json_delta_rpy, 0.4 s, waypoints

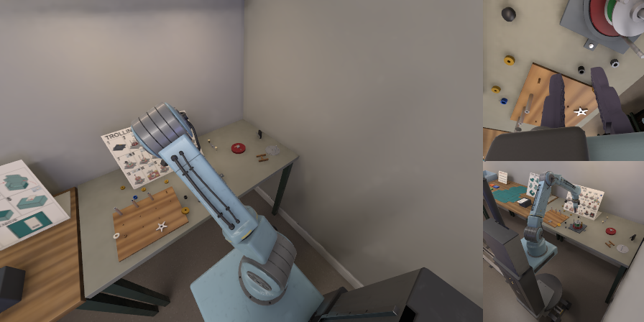R 617 16 951, 0 0 -100, -80 -60 0, 27. Base. Camera 5 134 1513, 57 -44 -70, -61 -79 0

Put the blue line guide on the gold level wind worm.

{"arm": {"position": {"x": 45.4, "y": 143.8, "z": -0.3}, "rotation": {"roll": 0.1, "pitch": -0.1, "yaw": 2.4}}}
